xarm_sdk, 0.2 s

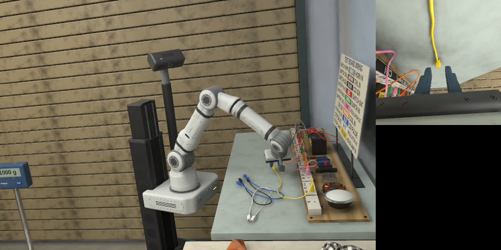R 538 62 863, -38 60 -70, -85 -53 0, 26. Base. Camera 1146 -1566 1534, -53 81 -25, 85 51 -12
arm.set_servo_cartesian([537.8, 62.3, 862.6, 179.9, 45.4, -58.2])
arm.set_gripper_position(200)
base.move(0.0, 0.0, 0.0)

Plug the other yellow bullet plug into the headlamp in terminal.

arm.set_servo_cartesian([527.1, 83.1, 848.4, 179.9, 45.3, -58.1])
arm.set_gripper_position(161)
base.move(0.2, 0.0, 0.0)
